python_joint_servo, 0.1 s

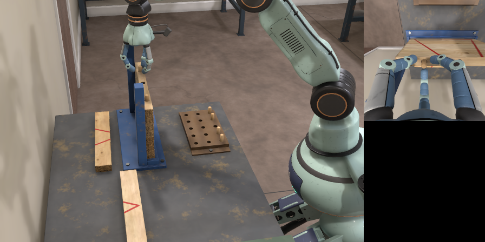R joints 20 24 68 4 77 -90, 528 -182 218, 0 0 -100, 35 94 0, 31, tips 0 -26 146, 19 11 146, -19 11 147. Torso joints 142. Base. Camera 422 1109 876, -2 -83 -56, -100 2 1
arm.servo_j([0.347, 0.427, 1.182, 0.070, 1.339, -1.571])
arm.gripper.move(0.031)
arm.move_thumb(0.000, -0.026, 0.146)
arm.move_index(0.019, 0.011, 0.146)
arm.move_middle(-0.019, 0.011, 0.147)
torso.move(0.142)
base.move(0.000, 0.000, 0.000)

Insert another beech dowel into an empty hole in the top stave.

arm.servo_j([0.347, 0.425, 1.178, 0.071, 1.344, -1.571])
arm.gripper.move(0.018)
arm.move_thumb(0.000, -0.020, 0.144)
arm.move_index(0.012, 0.007, 0.144)
arm.move_middle(-0.012, 0.007, 0.144)
